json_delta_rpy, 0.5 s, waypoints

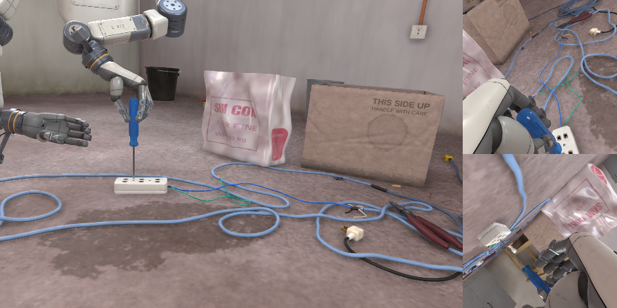R 391 -26 122, 74 67 3, -64 72 -28, 50, tips 15 14 124, 21 79 125, 4 79 125, -12 80 122, -27 82 109. L 432 121 191, 24 12 -96, 6 -99 -11, 10, tips 15 -34 123, 21 -57 126, 4 -61 124, -13 -52 122, -28 -55 109. Camera 1246 157 329, -93 25 -26, 24 97 7

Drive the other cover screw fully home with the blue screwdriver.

{"right": {"position": {"x": 0.0, "y": -0.3, "z": -0.2}, "rotation": {"roll": 0.1, "pitch": 0.1, "yaw": -0.1}, "thumb": {"thumb_x": 0.0, "thumb_y": -0.2, "thumb_z": 0.2}, "index": {"index_x": 0.0, "index_y": 0.2, "index_z": 0.0}, "middle": {"middle_x": 0.0, "middle_y": -0.7, "middle_z": 0.0}, "ring": {"ring_x": 0.0, "ring_y": -0.2, "ring_z": 0.0}}, "left": {"position": {"x": 1.5, "y": -0.5, "z": -7.2}, "rotation": {"roll": -0.6, "pitch": -0.2, "yaw": -22.3}, "grip": 0.01, "thumb": {"thumb_x": 1.2, "thumb_y": -29.0, "thumb_z": -13.0}, "index": {"index_x": -1.2, "index_y": 13.7, "index_z": -5.8}, "middle": {"middle_x": 0.8, "middle_y": 16.0, "middle_z": -7.1}, "ring": {"ring_x": 0.0, "ring_y": 0.2, "ring_z": 0.0}, "little": {"little_x": -0.3, "little_y": -0.8, "little_z": 0.0}}}
